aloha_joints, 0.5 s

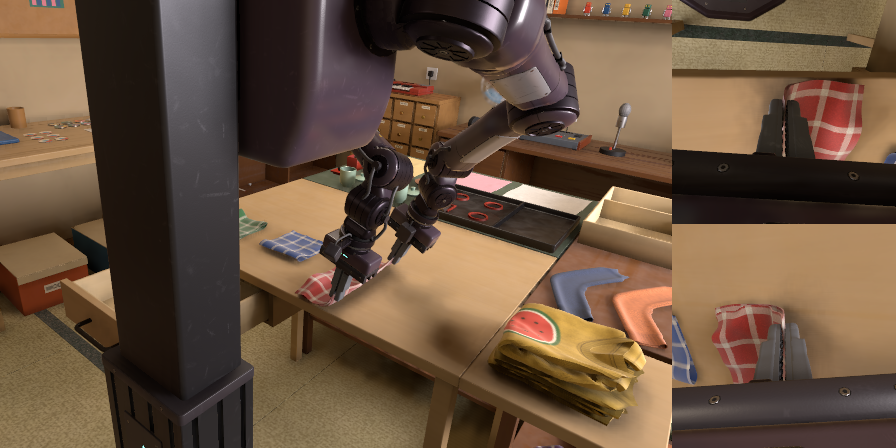R joints 69 8 -114 57 -37 9 -36, 516 40 819, 2 40 -92, 0 -92 -40, 3. L joints 69 1 -123 90 -72 -20 4, 295 44 819, 0 25 -97, 0 97 25, 3. Torso joints 858. Base. Camera -403 -441 1332, 75 54 -39, 60 -80 6
[1.211, 0.015, -2.141, 1.564, -1.261, -0.350, 0.069, 0.02, 1.202, 0.136, -1.996, 0.999, -0.644, 0.161, -0.628, 0.02, 0.858, 0.000, 0.000, 0.000]

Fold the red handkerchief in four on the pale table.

[1.175, -0.043, -2.152, 1.482, -1.262, -0.347, 0.062, 0.00, 1.187, 0.120, -2.017, 0.955, -0.655, 0.181, -0.646, 0.00, 0.858, 0.000, 0.000, 0.000]
